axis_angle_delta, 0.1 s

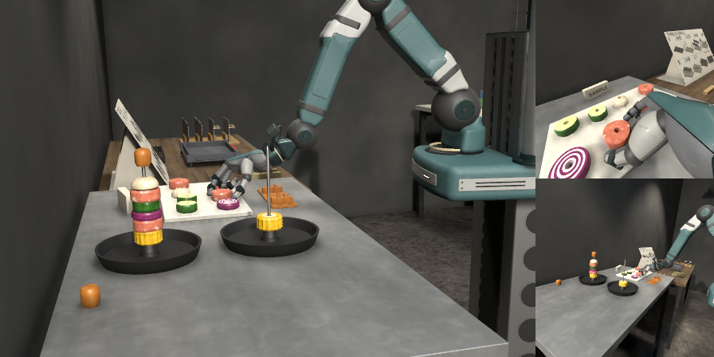R 628 83 875, 48 57 -67, 77 -64 0, 41, tips 15 8 124, 15 85 126, 6 43 74. Base. Camera 536 1433 1200, -1 -98 -21, -100 2 -3

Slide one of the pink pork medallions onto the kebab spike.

position: 0.0 0.0 0.1; gripper: 3.5; thumb: 0.0 0.5 0.0; index: 0.0 -0.4 0.0; middle: 0.0 0.0 0.0
base: 0.0 0.0 0.0
